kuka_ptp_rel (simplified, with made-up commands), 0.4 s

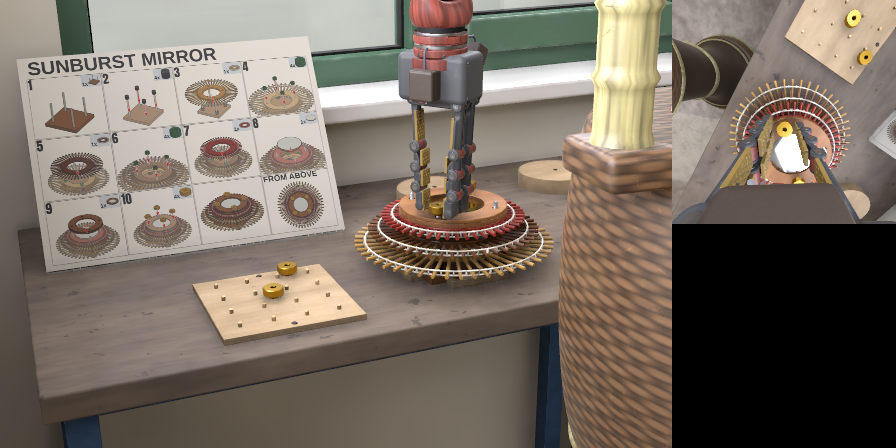R joints -25 11 47 106 0 16 -105, 409 175 110, 0 0 -100, 77 64 0, 33. Torso joints 320. Camera -647 569 474, 92 -23 -33, -25 -97 -3

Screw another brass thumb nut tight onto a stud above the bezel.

PTP_REL {A1 0.21, A2 -0.02, A3 0.07, A4 -0.20, A5 1.11, A6 0.30, A7 -47.40}
